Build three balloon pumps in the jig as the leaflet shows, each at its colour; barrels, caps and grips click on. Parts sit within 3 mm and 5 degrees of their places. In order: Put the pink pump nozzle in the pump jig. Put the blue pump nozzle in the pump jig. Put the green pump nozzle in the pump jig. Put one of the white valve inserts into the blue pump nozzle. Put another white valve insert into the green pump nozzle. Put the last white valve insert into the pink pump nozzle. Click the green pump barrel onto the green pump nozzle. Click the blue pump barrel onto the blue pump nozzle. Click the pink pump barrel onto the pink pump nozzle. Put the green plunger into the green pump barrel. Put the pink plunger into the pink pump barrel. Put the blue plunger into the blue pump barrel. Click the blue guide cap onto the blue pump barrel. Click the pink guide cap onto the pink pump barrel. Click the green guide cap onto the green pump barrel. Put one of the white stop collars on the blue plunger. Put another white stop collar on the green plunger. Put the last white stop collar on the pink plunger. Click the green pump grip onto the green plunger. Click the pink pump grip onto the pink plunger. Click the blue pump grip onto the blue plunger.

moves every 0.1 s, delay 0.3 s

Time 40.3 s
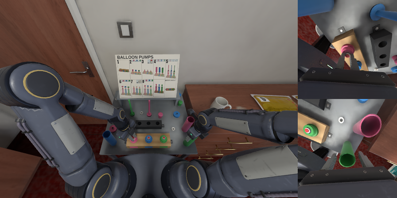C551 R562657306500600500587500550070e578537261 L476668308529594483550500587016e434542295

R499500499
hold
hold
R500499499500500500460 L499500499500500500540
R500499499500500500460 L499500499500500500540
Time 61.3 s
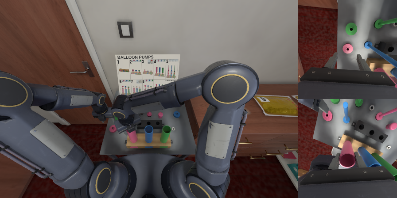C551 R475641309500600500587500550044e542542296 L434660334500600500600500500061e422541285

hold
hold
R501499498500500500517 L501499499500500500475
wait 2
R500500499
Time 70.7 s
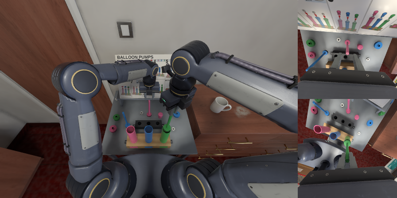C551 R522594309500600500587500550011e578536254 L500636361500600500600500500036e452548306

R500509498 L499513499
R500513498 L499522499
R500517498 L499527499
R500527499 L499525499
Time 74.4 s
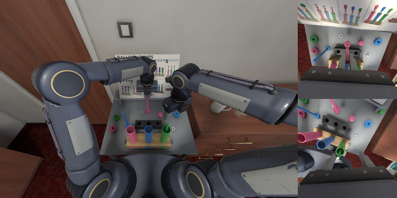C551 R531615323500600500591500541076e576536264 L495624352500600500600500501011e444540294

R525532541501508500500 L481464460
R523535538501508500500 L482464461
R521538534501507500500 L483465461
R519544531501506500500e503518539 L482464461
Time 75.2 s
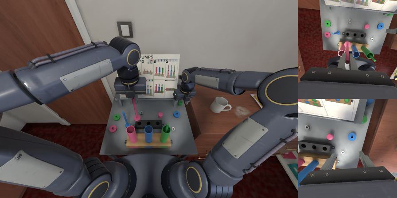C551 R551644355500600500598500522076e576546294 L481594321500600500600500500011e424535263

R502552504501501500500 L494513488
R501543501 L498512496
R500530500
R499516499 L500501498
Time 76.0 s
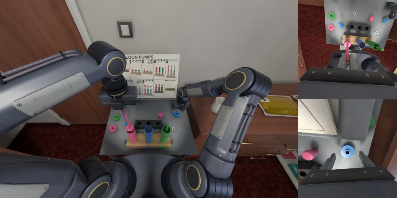C551 R555677361500600500598500518076e575560313 L475594309500600500600500501011e418537254

hold
L500504499
L500508498
L500513498
L500517498
L500527499
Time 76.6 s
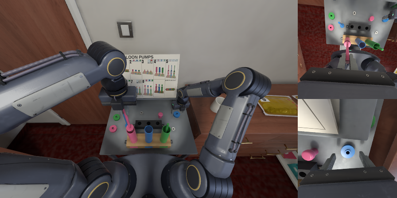C551 R555677361500600500598500518076e575560313 L475594309500600500600500500011e418536254

L500536499
L500542499
L500544499
L500541499
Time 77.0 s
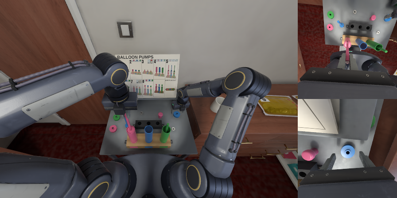C551 R555677361500600500598500518076e575560313 L475602309500600500600500501011e419536255

L499536498
L499525499
L500515499
L500506499
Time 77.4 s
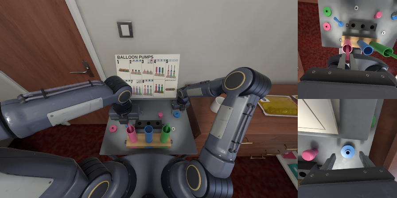C551 R555677361500600500598500518076e575560313 L475621309500600500600500500011e421536259

hold
hold
hold
hold
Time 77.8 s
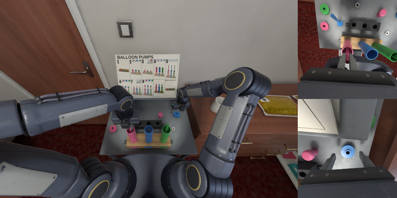C551 R555677361500600500598500518076e575560313 L475628309500600500600500501011e423535261

L500500499
L501500499
hold
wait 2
L500501499500500499525
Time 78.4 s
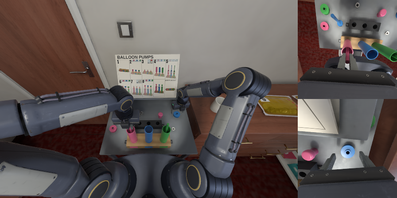C551 R555677361500600500598500518076e575560313 L475628309500600500600500501011e423535261

hold
hold
hold
hold
hold
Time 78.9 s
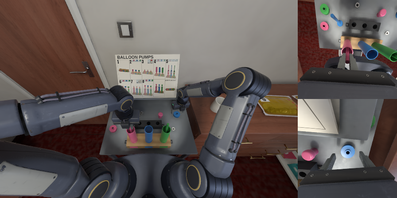C551 R555677361500600500598500518076e575560313 L475628309500600500600500501011e423535262

hold
hold
L500496499
L500490499
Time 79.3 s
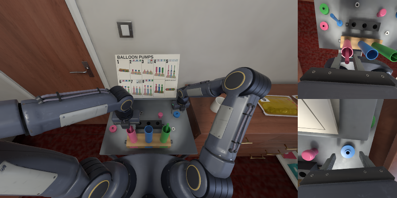C551 R555677361500600500598500518076e575560313 L475629309500600500600500501036e423535262

L500479499
L499467500
L495467507
L489479519
L483496531
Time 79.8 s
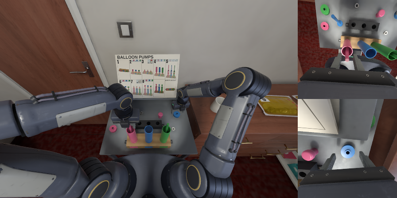C551 R555677361500600500598500518076e575560313 L475624309500600500600500501036e422535260

L480513537
L479523538
L479527539501501501500
L480528535
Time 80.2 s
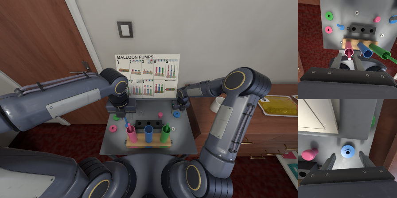C551 R555677361500600500598500518076e575560313 L470616318501600500600499501036e422535262

L483530530
L489527520
L495520509
L498513501
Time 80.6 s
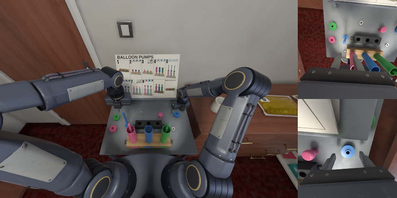C551 R555677361500600500598500518076e575560313 L463626332500600499600500500036e426536271

L500505499
L500501499
hold
hold
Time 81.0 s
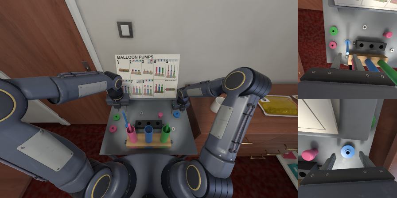C551 R555677360500600500598500518076e575559313 L460636338500600500600500500036e428537278

hold
L500505499
L501513499
L501522499500499499500
L500526499
L499523499500500500500
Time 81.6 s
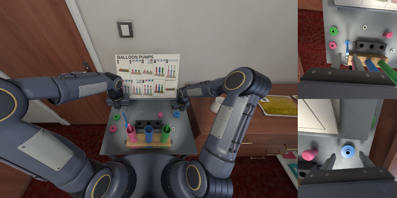C551 R555677361500600500598500518076e575560313 L460637338500600500600500500036e428537279

L500516499
L500507499
hold
L500500499
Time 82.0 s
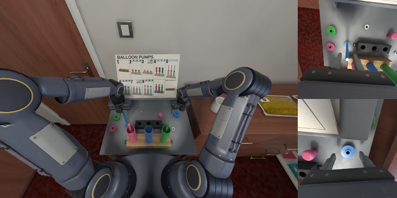C551 R555677360500600500598500518076e575560313 L460647338500600500600500500036e430538285

hold
hold
L500499499
L500499499500500500464
hold
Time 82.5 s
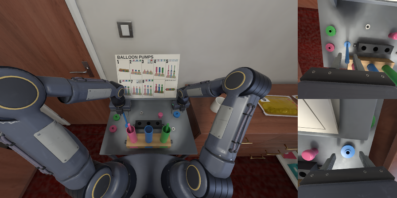C551 R555677360500600500598500518076e575559313 L460649338500600500600500500036e430539286

hold
hold
hold
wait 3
L500498499
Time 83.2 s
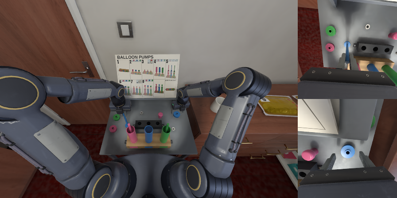C551 R555677360500600500598500518076e575560313 L460649338500600500600500500011e430539286

L500493499
L500486499
L502474498
L504462496
L508454493
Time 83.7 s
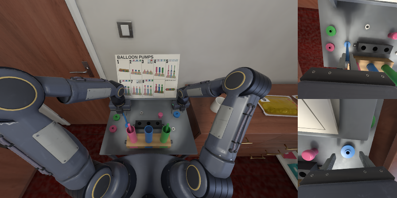C551 R555677360500600500598500518076e575560313 L460647338500600500600500500011e430539285

L512453489
L518453486
L522456483
L526459480
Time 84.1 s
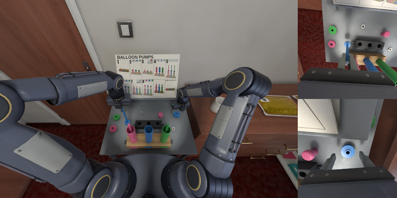C551 R555677360500600500598500518076e575560313 L463631336500600500600500500011e428536277

L528463478
L529465477
L531465476
L532464476
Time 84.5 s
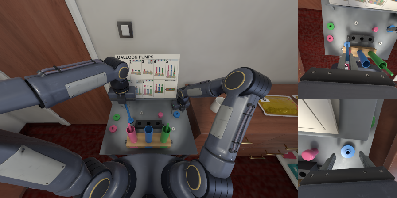C551 R555677361500600500598500518076e575560313 L474611328500600500600500500011e426535268

L531465477
L530466477
L529469477
L525487480
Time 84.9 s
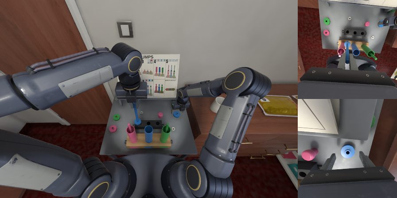C551 R555677361500600500598500518076e575560313 L487596318500600500600500500011e428534267

L521504483
L512514489
L504513495
L500508499
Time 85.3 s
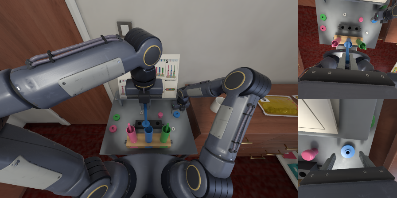C551 R555677361500600500598500518076e575560313 L498590310500600500600500500011e431534268

hold
hold
hold
hold
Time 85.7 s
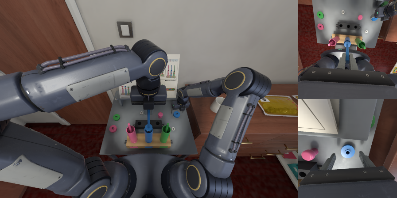C551 R555677361500600500598500518076e575560313 L499593309500600500600500500011e432534269

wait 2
R501504499 L499504498
R501509499 L499509498
R501515500 L499514499
R500519500 L500517499
R500517499500501500500 L500527499
R500512499 L500536499
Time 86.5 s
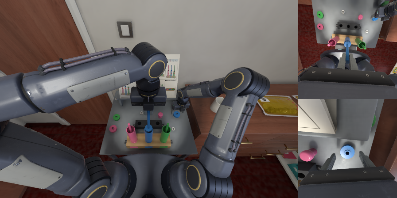C551 R555680361500600500598500517076e575562315 L499596309500600500600500500011e432534269

R500505499500500500500 L499543498
L499544498
L500541499
L500536499
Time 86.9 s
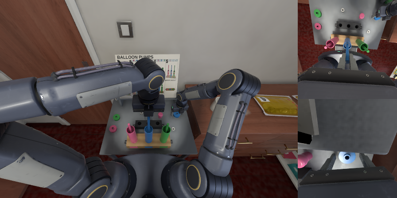C551 R555686361500600500599500517076e574565318 L499607309500600500600500500011e432534270

L499526499
L499515499
L499507499
hold
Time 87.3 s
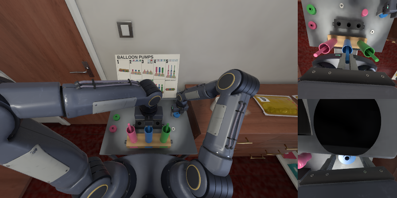C551 R555687361500600500599500517076e574565318 L499624309500600500600500500011e436534274

hold
R499500500500500500460 L500501499500500500540
R499499500500500500460 L500501499500500500540
R500499499500500500460 L500501499500500500540
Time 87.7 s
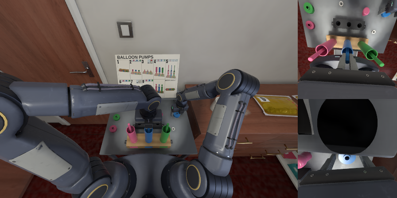C551 R555687361500600500599500517076e574565318 L499628309500600500600500500011e437534276

R500499499 L499501498500500500540
R500499499500500500460 L499500498500500500540
R499499499500500500490 L500499499500500500535
R499499499500500500490 L500499499
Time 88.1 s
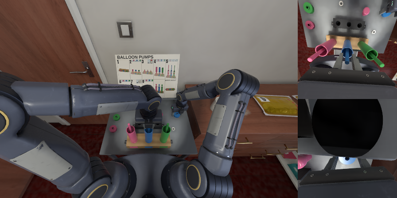C551 R555687361500600500599500517053e574565318 L499629309500600500600500500034e437534276

R500499499500500500490
R500498499 L499498499
R499494498 L499492499
R496488496 L500484499
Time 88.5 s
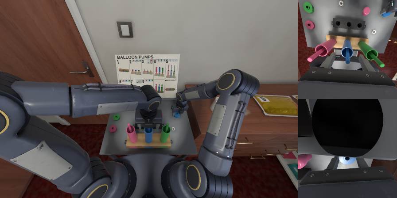C551 R555687361500600500599500517051e574565318 L499629309500600499600500500076e437534276

R489479490 L500469499
R482472483 L498458500
R476465477 L488459502
R474462475 L477472506
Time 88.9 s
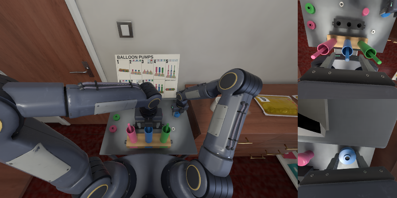C551 R554683360500600500599500517051e574563316 L499624309500600499600500500076e436534274

R472460474 L465494511
R471461473 L458515514
R472461473 L454527515
R472460474 L453529515
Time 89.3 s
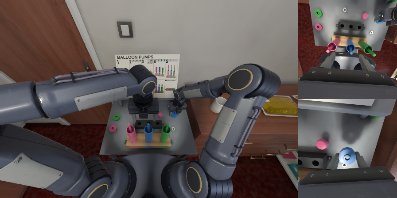C551 R543667349500600500599500517051e570550304 L490610312500600500600500500076e428534267

R473461474 L454529514
R472461474 L454529515
R473461474 L455529514501500500500
R473461474 L455530514
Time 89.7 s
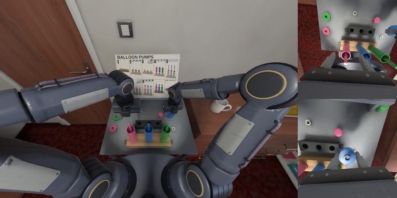C551 R532652340500600500599500517051e568543294 L473621318500600499600500500076e424535264

R472460473 L456533514
R472461474 L459536513
R472460474 L463542512
R473460474 L468546510
